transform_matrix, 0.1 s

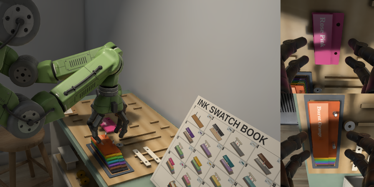R 372 -106 824, 0 0 -100, 100 3 0, 64, tips 19 -40 147, 18 40 147, -18 40 147, -18 -40 146. L 450 66 795, 0 0 -100, 100 0 0, 68, tips 18 42 147, 18 -42 147, -18 -42 147, -18 42 147. Base. Camera -12 -978 1368, 46 80 -38, 88 -48 5
right matrix: -0.031 1.000 0.003 0.372 1.000 0.031 0.003 -0.106 0.003 0.003 -1.000 0.824; gripper: 0.064; thumb: 0.019 -0.040 0.147; index: 0.018 0.040 0.147; middle: -0.018 0.040 0.147; ring: -0.018 -0.040 0.146
left matrix: -0.002 1.000 -0.003 0.450 1.000 0.002 0.000 0.066 0.000 -0.003 -1.000 0.795; gripper: 0.068; thumb: 0.018 0.042 0.147; index: 0.018 -0.042 0.147; middle: -0.018 -0.042 0.147; ring: -0.018 0.042 0.147
base: 0.000 0.000 0.000

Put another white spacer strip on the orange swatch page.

right matrix: -0.023 1.000 -0.002 0.400 1.000 0.023 -0.006 -0.138 -0.005 -0.002 -1.000 0.831; middle: -0.018 0.041 0.147; ring: -0.018 -0.041 0.146
left matrix: -0.002 1.000 -0.003 0.451 1.000 0.002 0.001 0.066 0.001 -0.003 -1.000 0.795; gripper: 0.069; thumb: 0.018 0.043 0.147; index: 0.018 -0.043 0.147
